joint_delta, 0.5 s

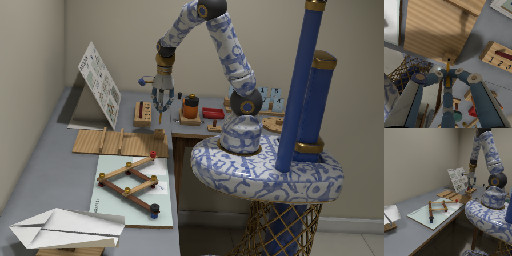R joints 5 22 -45 120 22 45 35, 334 -264 140, 0 -1 -100, -15 -99 1, 3, tips 0 -9 146, 8 4 146, -8 5 146. Torso joints 531. Base. Camera 420 1538 862, -11 -91 -40, -99 7 10

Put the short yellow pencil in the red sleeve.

R330404480589426471685497t500507496i490494495m510495494 B500500500
